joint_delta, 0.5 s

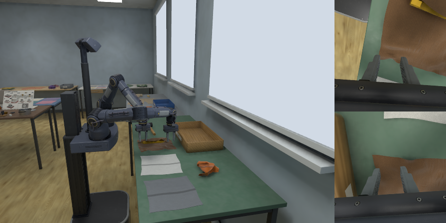R joints 24 71 57 70 -76 80 -58, 593 -167 78, 0 0 -100, -99 -14 0, 38. L joints -63 64 -28 91 22 44 -46, 379 -138 85, -2 -6 -100, 97 24 -3, 38. Torso joints 595. Base. Camera 312 -1622 688, 17 95 -25, 99 -17 0

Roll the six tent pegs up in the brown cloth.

R503515499494491495561500 L488564519415451538458500 B500500500
